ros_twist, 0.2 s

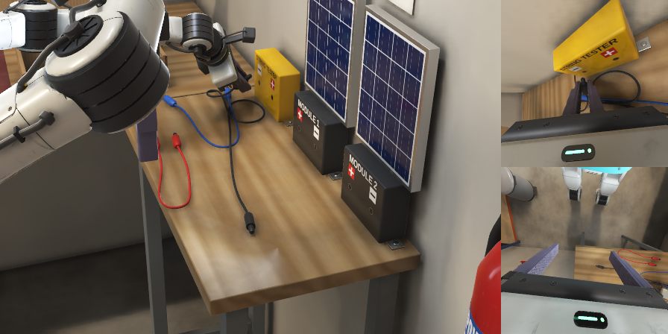R 373 3 285, 0 0 -100, 0 100 0, 128. L 680 596 52, 50 53 -69, 5 -81 -59, 16. Camera 260 -918 767, 24 83 -51, 96 -27 1

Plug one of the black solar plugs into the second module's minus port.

right_twist: {linear: {x: 0.001, y: -0.001, z: 0.000}, angular: {x: 0.00, y: 0.00, z: 0.00}}
right_gripper: {position: 0.128}
left_twist: {linear: {x: 0.005, y: -0.005, z: 0.000}, angular: {x: 0.00, y: 0.00, z: 0.00}}
left_gripper: {position: 0.000}
